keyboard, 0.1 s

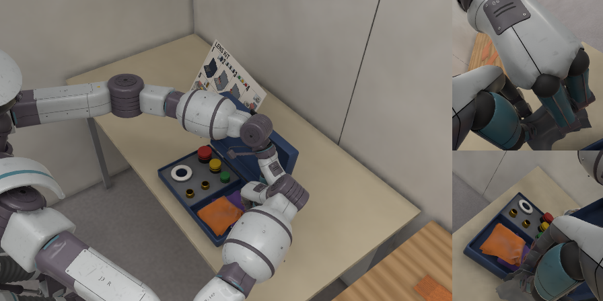R 111 1113 810, 9 99 9, -61 -2 79, 0, tips 21 48 151, 30 68 153, 7 68 153. L 172 1114 858, 6 100 4, -61 0 80, 0, tips 22 -50 152, 29 -69 154, 6 -67 154. Base. Camera 1263, 1 72 70, 100 -2 0

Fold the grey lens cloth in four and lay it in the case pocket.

R> a4 f3 w4 L> a4 f3 w5
